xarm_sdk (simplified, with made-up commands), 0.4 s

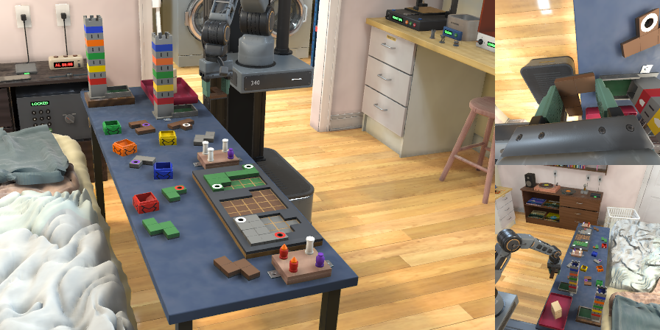R 418 -286 90, 0 0 -100, 9 -100 0, 55. Base. Camera 2216 -902 707, -84 34 -42, 37 93 3
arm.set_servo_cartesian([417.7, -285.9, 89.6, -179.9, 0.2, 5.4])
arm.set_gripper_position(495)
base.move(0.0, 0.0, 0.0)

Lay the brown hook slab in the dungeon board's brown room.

arm.set_servo_cartesian([418.0, -285.3, 90.1, -179.9, 0.3, 5.4])
arm.set_gripper_position(400)
base.move(19.7, 0.0, -0.2)
